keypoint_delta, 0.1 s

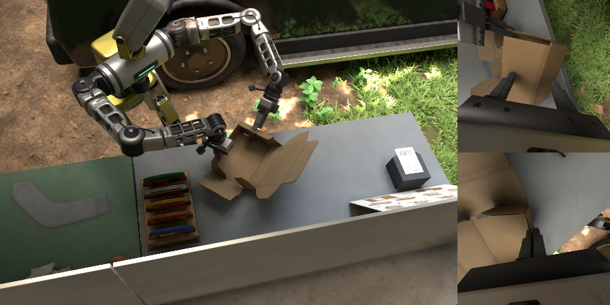R 25 1318 746, 7 100 -4, -86 8 50, 3. L 181 1276 861, -35 71 -61, 36 71 61, 73. Base. Camera 2146, 4 87 50, 100 -5 0

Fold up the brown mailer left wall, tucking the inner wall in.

R501501500494501505502499500 L498520496494495492499498500
